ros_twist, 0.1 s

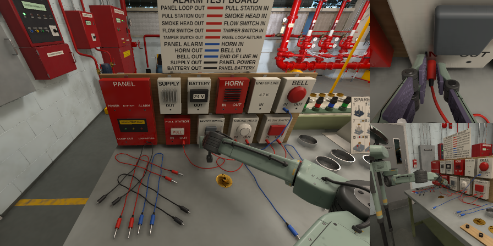R 863 68 71, 76 21 -62, 26 -97 0, 14. Base. Camera 243 21 568, 82 20 -53, 24 -97 0

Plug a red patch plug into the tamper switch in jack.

twist: {linear: {x: 0.000, y: 0.000, z: 0.000}, angular: {x: 0.00, y: 0.00, z: 0.00}}
gripper: {position: 0.024}
cmd_vel: {linear: {x: 0.000, y: 0.000}, angular: {z: 0.00}}
